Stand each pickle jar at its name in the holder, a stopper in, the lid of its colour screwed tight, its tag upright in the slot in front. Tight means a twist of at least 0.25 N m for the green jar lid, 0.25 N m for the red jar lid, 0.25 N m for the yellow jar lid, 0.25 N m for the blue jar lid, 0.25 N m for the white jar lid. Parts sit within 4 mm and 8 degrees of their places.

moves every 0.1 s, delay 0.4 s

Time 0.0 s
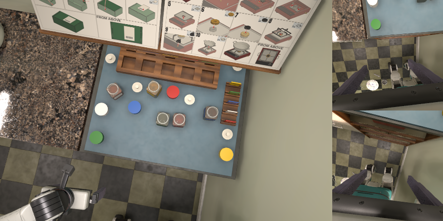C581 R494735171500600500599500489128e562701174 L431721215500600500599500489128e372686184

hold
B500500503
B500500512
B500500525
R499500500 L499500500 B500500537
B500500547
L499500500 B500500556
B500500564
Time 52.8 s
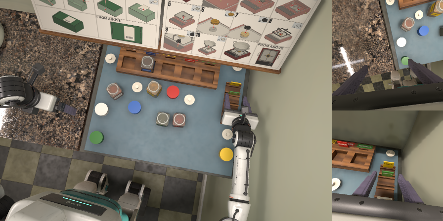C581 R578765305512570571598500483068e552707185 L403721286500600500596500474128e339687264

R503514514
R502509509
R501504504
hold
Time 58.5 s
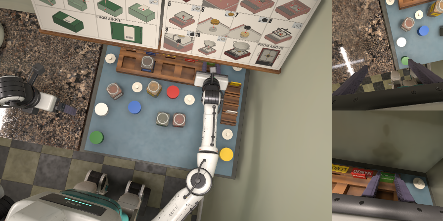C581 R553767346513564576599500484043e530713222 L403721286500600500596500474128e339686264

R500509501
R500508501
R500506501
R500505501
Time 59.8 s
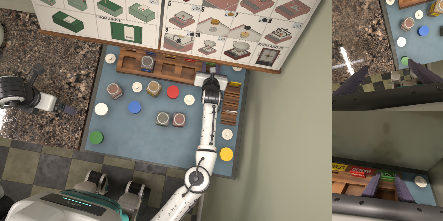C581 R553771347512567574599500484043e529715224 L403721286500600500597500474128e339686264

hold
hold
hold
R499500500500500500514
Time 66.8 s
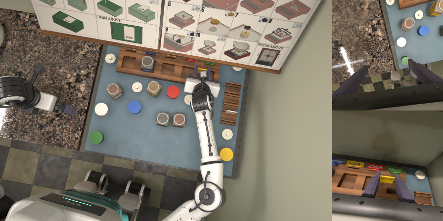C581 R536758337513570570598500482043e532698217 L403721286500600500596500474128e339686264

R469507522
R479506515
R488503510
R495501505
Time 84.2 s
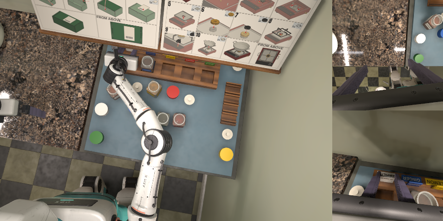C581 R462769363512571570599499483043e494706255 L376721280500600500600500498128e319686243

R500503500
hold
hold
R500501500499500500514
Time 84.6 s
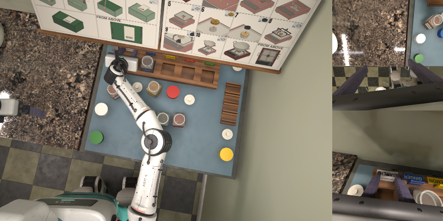C581 R462771363512571570599500483043e494707255 L376721280500600500600500498128e319686243

R500501500499500500512
hold
hold
hold
hold
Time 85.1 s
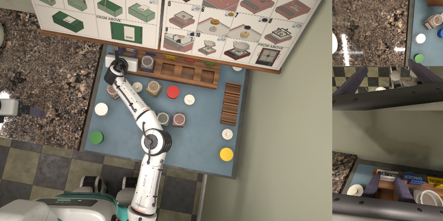C581 R462771363512571569599499483043e494707255 L376721280500600500600500498128e319686243

hold
hold
hold
hold
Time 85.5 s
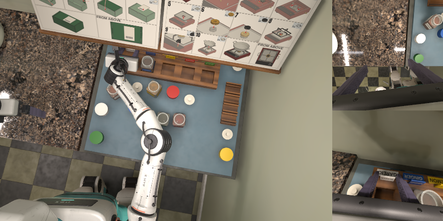C581 R462772363512571569599499483055e494708255 L376721280500600500600500498128e319686243

R500497498500500500513
R499494495
R498489490
R498486485
R497482482500498500500e515481492
R494481478500495500500e518480490
R488478468499487500500e529479484
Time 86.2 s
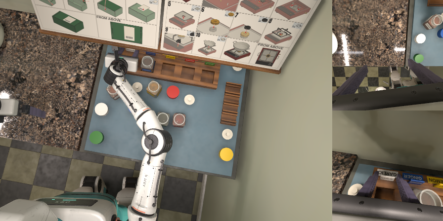C581 R462770362512571569599499483068e496705254 L376721280500600500600500498128e319686243

R483478458497479500500e537481479
R482480451494476500500e539486476
R483486447492474500500e535490476
R486492445491473499500
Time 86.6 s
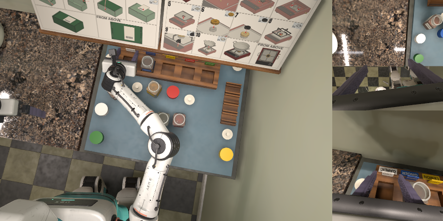C581 R459762352508571570599499489068e505697249 L375722280500600500600500498128e319687243

R489497444490474497500
R493502449491476496500
R495505457492480497500e517502486
R498507469494487498500
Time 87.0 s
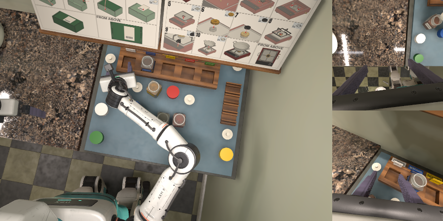C581 R452754331484576562597500526068e521692238 L376721280500600500600500498128e319687243

R500506482497493499500
R501504492
R500501497499499500500
hold
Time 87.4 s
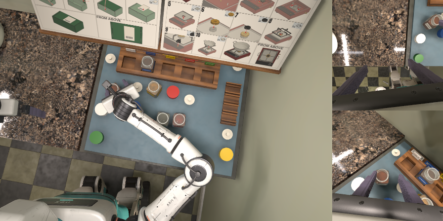C581 R450755310470584546584500555068e529693232 L376721280500600500600500498128e319686243

hold
R499505502
R497509504500501499500
R495515507
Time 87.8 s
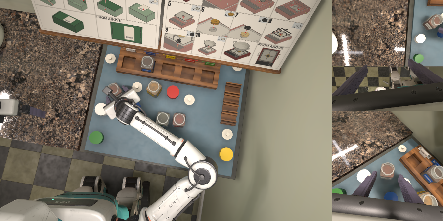C581 R450756306469585543581500559068e530693232 L376721280500600500600500498128e319686243

R493519510500500500500
R493521511
R493521511
R492521511
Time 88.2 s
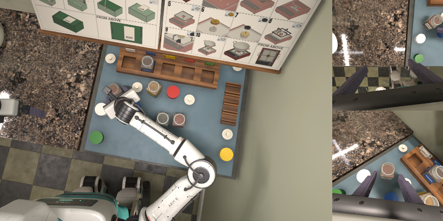C581 R449759308470585543581500558068e528694234 L376721280500600500600500498128e319686243

R493520510e489504510
R495513506e493502506
R498504503
hold
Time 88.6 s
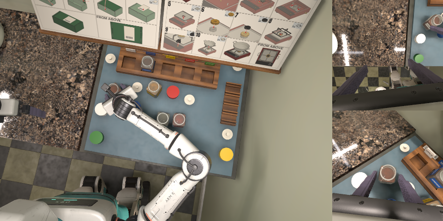C581 R445768312469585543581500558068e524699239 L376721280500600500600500498128e319686243

R500500500
hold
hold
R500500500500500500460
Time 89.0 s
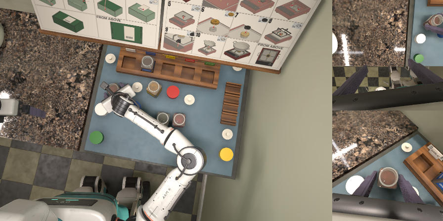C581 R444773315469585543581500558068e522699241 L376721280500600500600500498128e319686243

R500500500500500500460
R500500500500500500460
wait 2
R500500500500500500460
R500500500500500500490
R500500500500500500490
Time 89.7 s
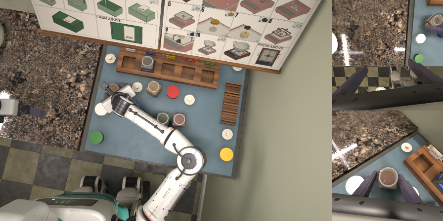C581 R444773315469585543581500558056e522699241 L376721280500600500600500498128e319686243

R500500500500500500490
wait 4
R500496500
R501491501500501500500
R502480507500504500500
R504473515500510500500
R509472530500519500500
R515476544500526500500e472485513
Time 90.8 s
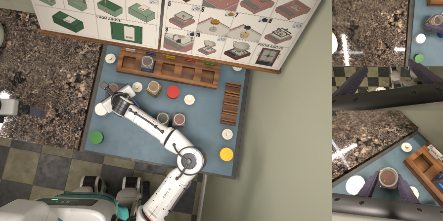C581 R444771315470585543582500558056e522699240 L376721280500600500600500498128e319686243

R520485550500530500500e466490516
R523493550501531500500e463497517
R523501544501528499500
R521505536501524499500
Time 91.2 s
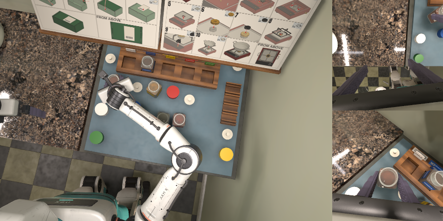C581 R448761327482586548594501534056e515694244 L376721280500600500600500498128e319686243

R515505524501517500500
R509503513502511500500
R505501505
R502500501
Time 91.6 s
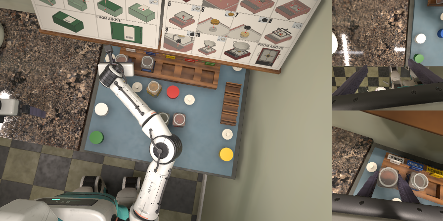C581 R457760347504586551600500492056e498695251 L376721280500600500600500498128e319686243

R501500500500500500500
hold
R500500499
R499503498
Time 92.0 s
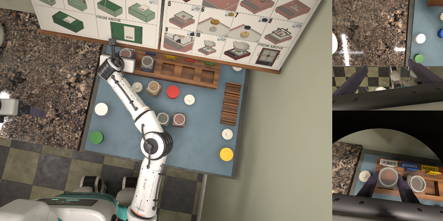C581 R460761350509585552598500483056e495697253 L376721280500600500600500498128e319686243

R500507498
R500511499500501500500
R500513499
R499513499
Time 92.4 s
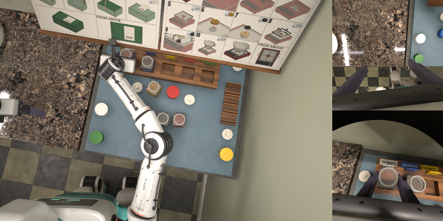C581 R460762350509585551598500483056e495697253 L376721280500600500600500498128e319686243

R500511500
R500508500
R500504500
hold
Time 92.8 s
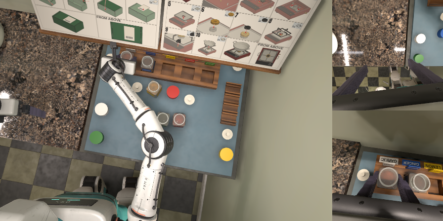C581 R460768350509585551598500482056e495699253 L376721280500600500600500498128e319686243

hold
hold
R500501500500500500514
R500501500500500500512e499498500
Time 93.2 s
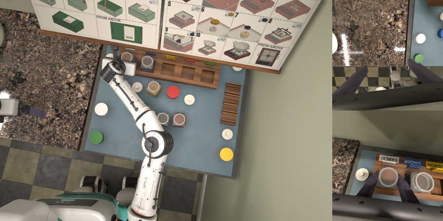C581 R460770350510585552598500482056e495701254 L376721280500600500600500498128e319686243

Re498497500
R500501500
hold
hold
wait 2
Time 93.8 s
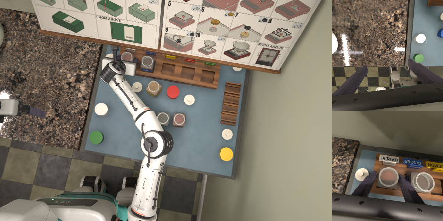C581 R460770350510585552598500482068e495700253 L375722280500600500600500498128e319687243

hold
R500497498
R499494496
R498487493
R498481489
R497476486
R498474484
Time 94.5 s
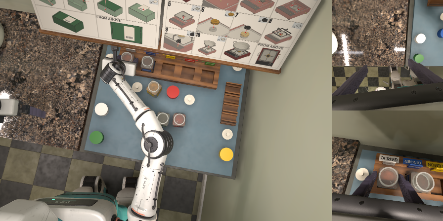C581 R460770349510585552598500482068e496699253 L376721280500600500600500498128e319686243

R501475482499502500500
R506479479499504500500e510481489
R519485470500509500500e520480484
R533491461500514500500e529482479
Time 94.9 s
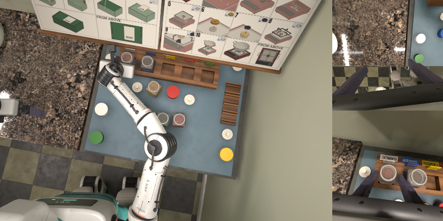C581 R459761344510585552598500482068e499693250 L376721280500600500600500498128e319686243

R540498457500516500500e531487478
R540504456499516500500e530491478
R535508461499515500500
R529509467499513500500
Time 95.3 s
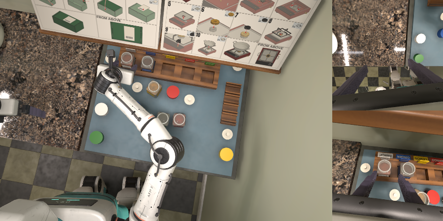C581 R464752332515585551596500472068e508684243 L375721280500600500600500498128e319686243

R520508477499510499500
R512506486499507499500
R505504494
R502502498499501500500
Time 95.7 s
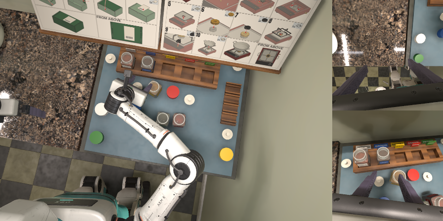C581 R481754314526585547587501451068e520682234 L376721280500600500600500498128e318686243

hold
hold
R500504502500499500500
R501508505500498500500
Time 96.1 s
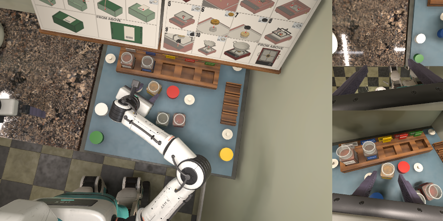C581 R485756309530585544583500444068e522682233 L375721280500600500600500498128e318686243

R504514508
R506519510
R507521510e498508506
R507520510e498507505
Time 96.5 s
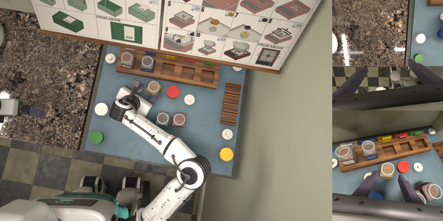C581 R485757310529585544583500445068e522683234 L375721280500600500600500498128e319686243

R507520510
R507519510e502515506
R504513507e503514504
R502506504e503510502
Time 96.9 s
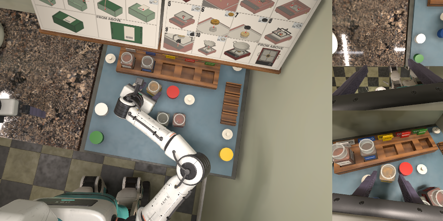C581 R488765314529585544584500445068e521687236 L376721280500600500600500498128e319686243

hold
hold
hold
R500500500500500500460
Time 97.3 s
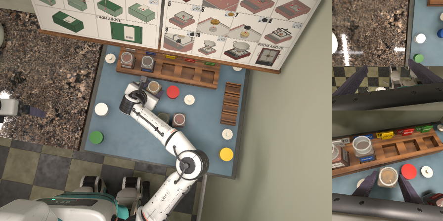C581 R490772317529585544584500445068e522693238 L376722280500600500600500498128e319687243

R500500500500500500460
R500500500500500500460
hold
R500500500500500500490
R500500500500500500490
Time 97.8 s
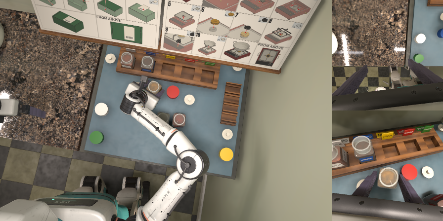C581 R490772318529585544584500445068e522693238 L376721280500600500600500498128e319686243

R500500500500500500490
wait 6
R500497500
R500492500
R501482500500497500500
R504474501500494500500
R511469510500488500500
R520470521500483500500
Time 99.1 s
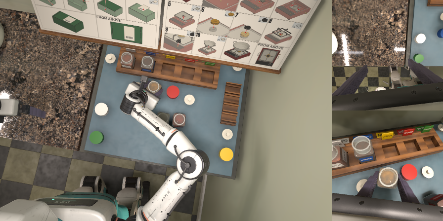C581 R490772317529585544584500445056e523692238 L376721280500600500600500498128e319686243

R524482532500482500500
R523495540501484500500e501508503
R519504539501488500500
R514506532501491499500
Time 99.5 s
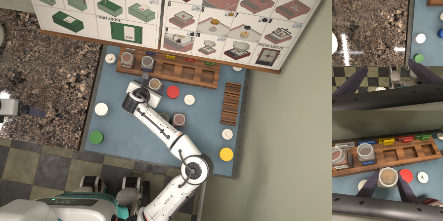C581 R494761321523585547590500457056e528691232 L375721280500600500600500498128e319686243

R509506522501494499500
R505504513
R501502506500499500500
R499500501500499500500
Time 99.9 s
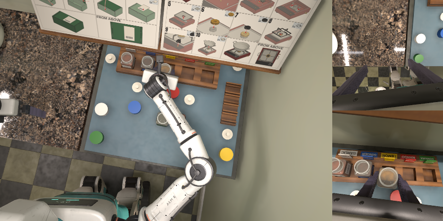C581 R503759337511586550597501478056e527695235 L376721280500600500600500498128e319686243

hold
hold
R500503500
R499508499501500500500
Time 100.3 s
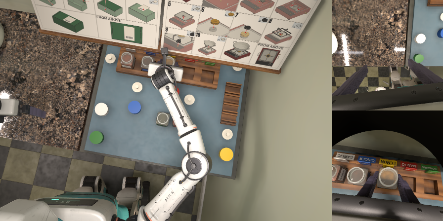C581 R505761342509586551598500482056e526697237 L376721280500600500600500498128e319686243

R499511499
R500512499
R500512500
R500511500
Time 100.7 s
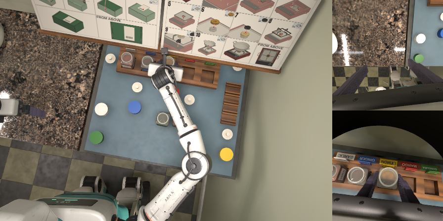C581 R505763342509585552598500482056e526698237 L376721280500600500600500498128e319686243

R500508500
R500504499
hold
hold
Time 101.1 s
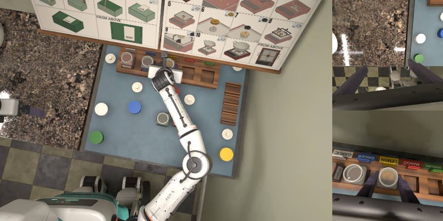C581 R505768342509585552598500482056e527700237 L376721280500600500600500498128e319686243

R500501500499500500514
R500501500500500500512
hold
hold
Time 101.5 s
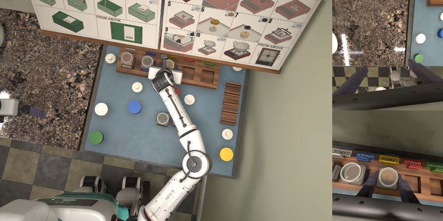C581 R505770342509585552598500482056e527701237 L376721280500600500600500498128e319686243

hold
hold
hold
hold
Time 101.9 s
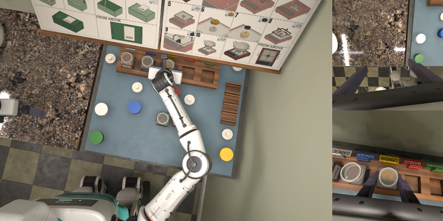C581 R505770342509585552598500483070e527701237 L376721280500600500600500498128e319686243

R500497498
R499494496e500493499
R498488493
R498483489
R498477486
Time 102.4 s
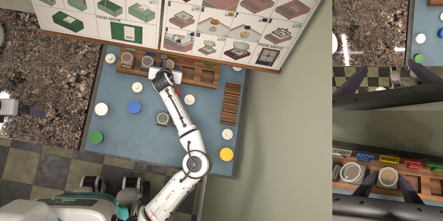C581 R505770341509585552598500482068e527701237 L376721280500600500600500498128e319686243

R497474484499501500500
R498475484499502500500
R499478483500506500500
R502482474500518500500e500483492
